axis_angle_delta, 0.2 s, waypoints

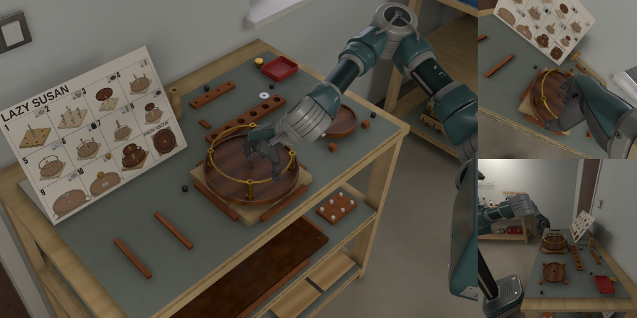R 518 -133 181, 0 1 -100, 87 -50 0, 51, tips 16 1 125, 15 91 125, 6 43 74, -10 40 66, -21 39 60. Base. Camera 302 715 1066, 22 -68 -70, -95 -30 0

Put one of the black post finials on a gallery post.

position: 4.3 2.4 -2.3; gripper: 3.8; thumb: 0.0 1.1 0.0; index: 0.0 -1.1 0.0; middle: 0.0 0.0 0.1; ring: 0.0 0.0 0.0; little: 0.0 0.0 0.0
base: 0.0 0.0 0.0
